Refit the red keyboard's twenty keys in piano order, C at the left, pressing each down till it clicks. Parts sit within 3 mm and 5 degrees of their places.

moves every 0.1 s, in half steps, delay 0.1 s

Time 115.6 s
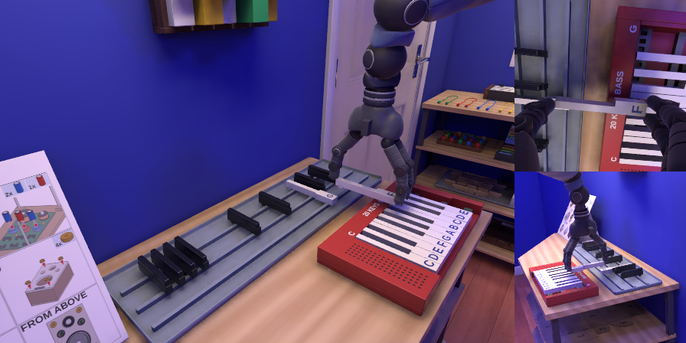C526 R560585418499600501575501434138t500419678i515580679m485580679e663464417

R604498489e600512499
R603498491e600518496
R602498492e600522493
R586500491e586520491
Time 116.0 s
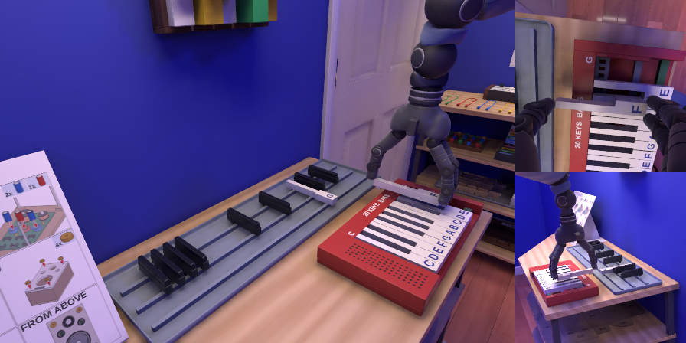C526 R582585416499600501575501434138t500419678i515580679m485580679e686465417

R566502492
R539504495
R520506496
R507504498
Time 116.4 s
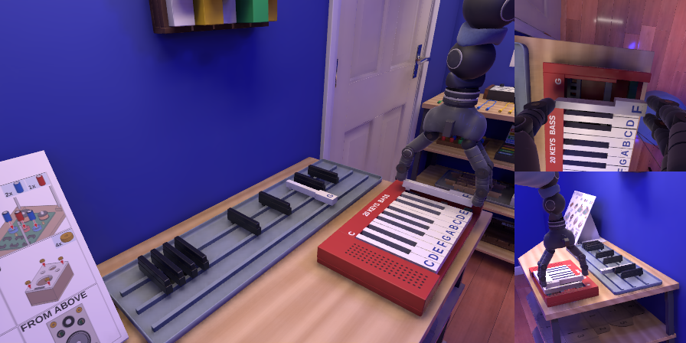C526 R596586415499600500575501434138t500419678i515580679m485580679e700469415

hold
hold
hold
R500500497
R501504496
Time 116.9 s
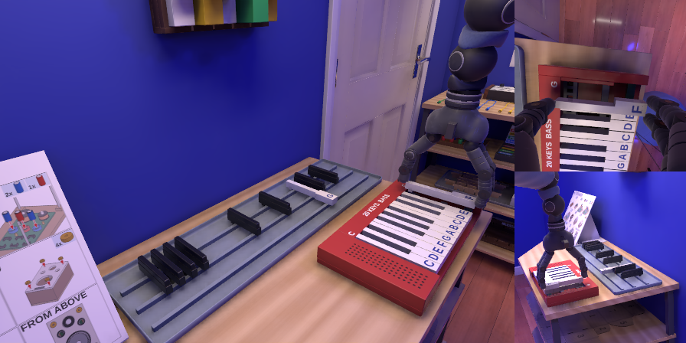C526 R597587415500600500575500434138t500419678i515580679m485580679e701469415

R501510496
R500512497
R499512499
R499510499
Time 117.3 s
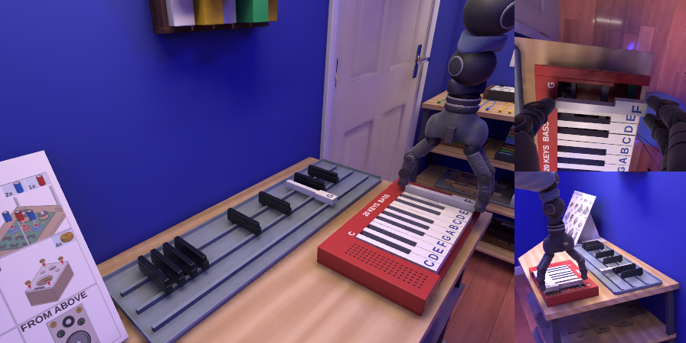C526 R598589415500600500575500434138t500419678i515580679m485580679e701471415

R500510497
R500508497
R500504497
R500500497
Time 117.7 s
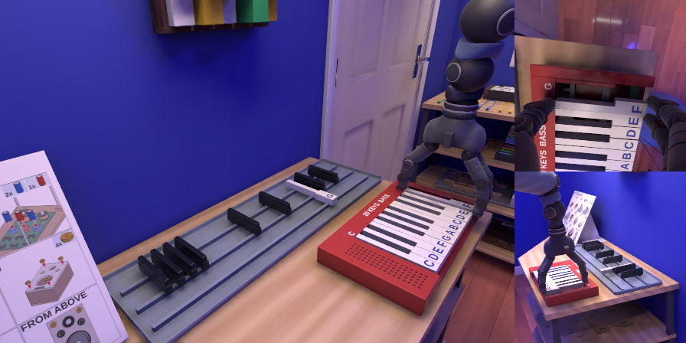C526 R597592415500600500575500434138t500419678i515580679m485580679e700472416

Rt500506501i500495501m500495501
hold
Rt500504501i500496501m500496501
Rt500502500i500499500m500499500
Rt500499500i500501500m500501500
Rt500498500i500502500m500502500
Rt500497500i500503500m500503500
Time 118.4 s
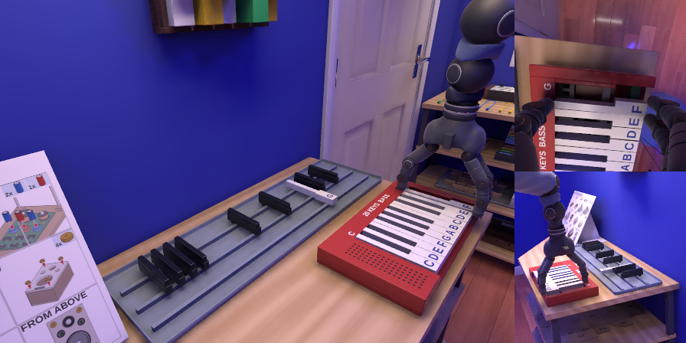C526 R597592415500600500575500434141t500418677i515581678m485581679e700472416

Rt500496500i500504500m500504500
Rt500494500i500504500m500504500
Rt500494500i500503500m500503500
Rt500495499m500502500
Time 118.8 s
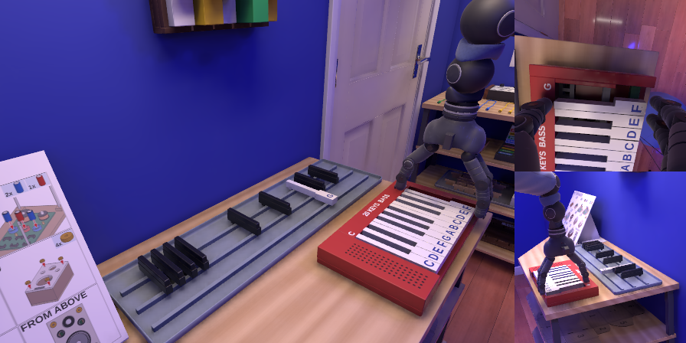C526 R597592415500600500575500434149t500414677i515586678m485585678e700472416

Rt500497499
R500494497t500498499
R500480497
R496466502t500500499e504486496
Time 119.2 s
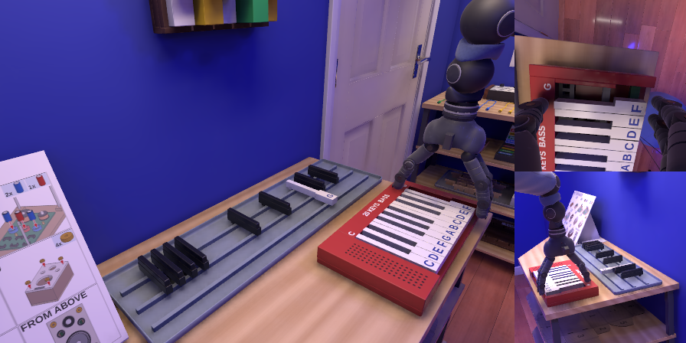C526 R597592415500600500575500434153t500409676i515587678m485587678e700472416

R476470527500504500500t500502500e482482500
R455482553500508500500e454488507
R443498567e441498511
R443504567e440500510
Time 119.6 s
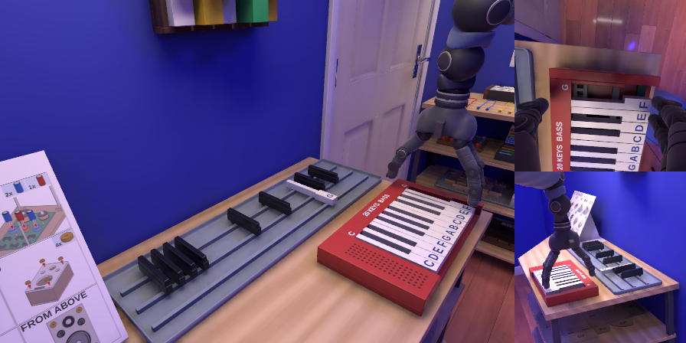C526 R593587421500600500573500432153t500410676i515587678m485587678e696469416

R463512544
R481516521
R496516504503500503500
R499512499504500504500
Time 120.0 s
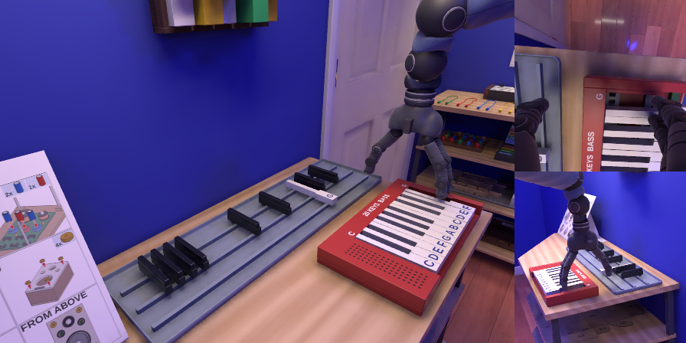C526 R584590432500600499573499431153t500410676i515587678m485587678e686469418

R499508499504500504500
R499510499504500504500m500499500
R500510497
Rm500496502
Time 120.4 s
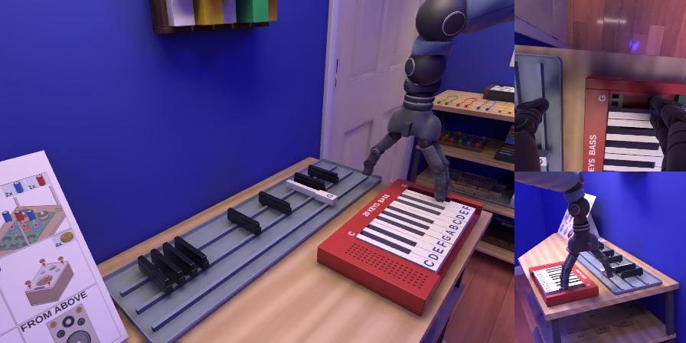C526 R583591432499600500573501431153t500410676i515587678m485590677e686470418

hold
Rm500495502
R501504496t500497501i500503500m500498502
R501488496504500501500
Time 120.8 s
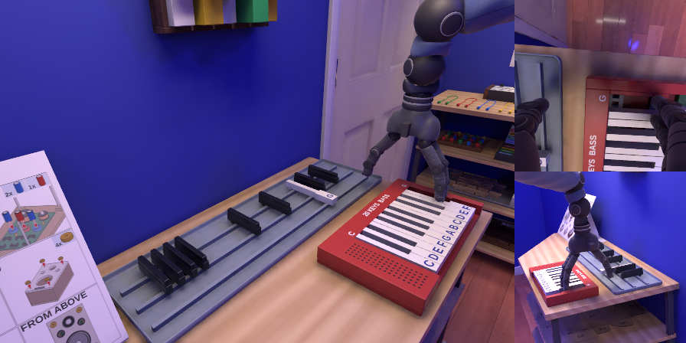C526 R583592432499600500573500431153t500410676i515587678m485590677e686470418

R496470496501500499500m500498502
R476470494m500499501
R451480491t500501500m500501500
R423490487m500502499e427490504
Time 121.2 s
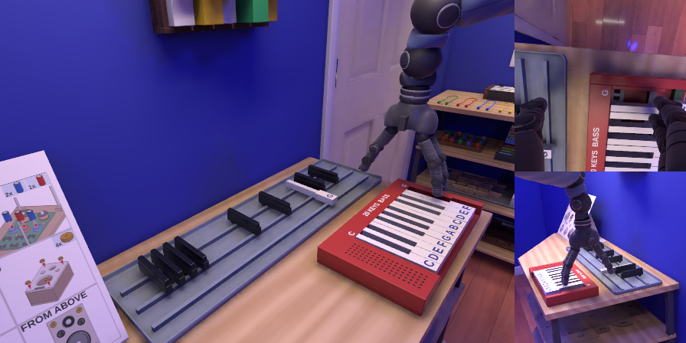C526 R580588432500600500573499431153t500407677i515590678m485589679e684468418

R404492486e409488502
R400496485e402496501
R400498485e406502499
R402496487e405502495
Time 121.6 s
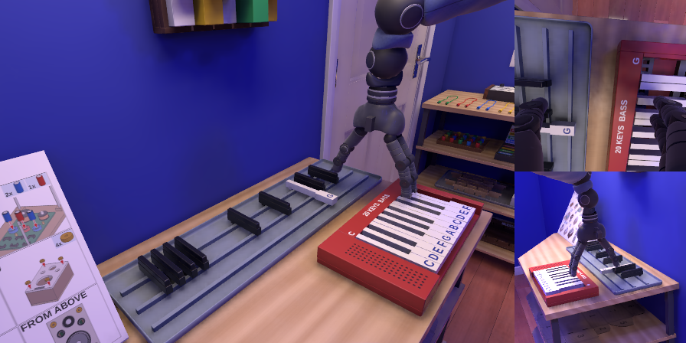C526 R561587429501600500573499431153t500408677i515590678m485590678e665466418

R400498491e405506492
R404506505e406514491
R409516520e409520490
R428522532
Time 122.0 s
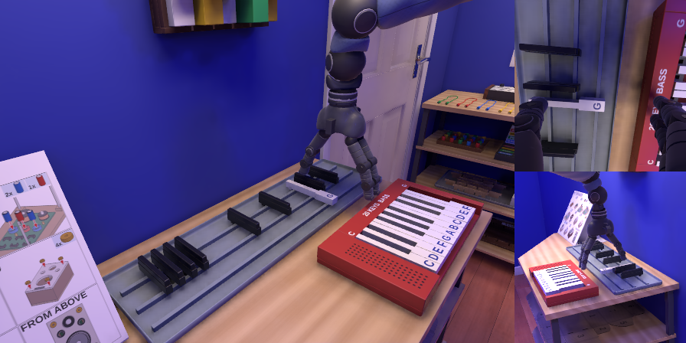C526 R540588430501600500573499431153t500408677i515590678m485591678e645466416

R447520535
R469514528
R480508519
hold
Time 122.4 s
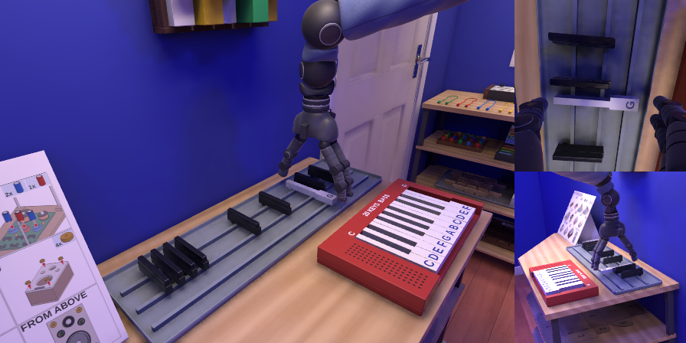C526 R529593437501600500573499431153t500408677i515590678m485591678e631470415

R497498500
hold
hold
R500510497t500504500i500496500m500496500
R500520497t500512500i500488500m500488500
